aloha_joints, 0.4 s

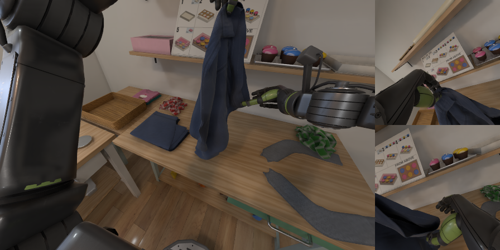R joints -48 141 59 117 48 -41 154, 548 -44 1194, 38 76 -52, 90 -44 1, 67, tips 15 6 125, 21 88 126, 4 88 125, -12 89 122, -28 90 109. L joints 136 14 -80 76 66 -106 67, 502 70 1429, 41 13 -90, -86 -27 -43, 0, tips 14 -47 123, 21 -63 125, 4 -62 125, -13 -57 122, -28 -59 110. Torso joints 429. Base. Head 20 40. Camera 103 28 1407, 72 26 -65, 34 -94 0
[2.379, 0.242, -1.393, 1.327, 1.155, -1.850, 1.177, 0.00, 0.014, -0.047, 0.123, 0.021, -0.063, 0.125, 0.004, -0.062, 0.125, -0.013, -0.057, 0.122, -0.028, -0.059, 0.110, -0.846, 2.459, 1.034, 2.040, 0.834, -0.724, 2.686, 0.70, 0.015, 0.006, 0.125, 0.021, 0.088, 0.126, 0.004, 0.088, 0.125, -0.012, 0.089, 0.122, -0.028, 0.090, 0.109, 0.429, 0.000, 0.000, 0.000, 0.351, 0.700]

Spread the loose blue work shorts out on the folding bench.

[2.380, 0.242, -1.392, 1.327, 1.155, -1.851, 1.177, 0.00, 0.019, -0.075, 0.107, 0.020, -0.045, 0.119, 0.005, -0.054, 0.122, -0.013, -0.058, 0.122, -0.028, -0.060, 0.110, -0.959, 2.511, 1.109, 1.998, 0.774, -0.777, 2.706, 0.70, 0.015, 0.006, 0.125, 0.021, 0.088, 0.126, 0.004, 0.088, 0.125, -0.012, 0.089, 0.122, -0.027, 0.091, 0.109, 0.429, 0.000, 0.000, 0.000, 0.350, 0.700]
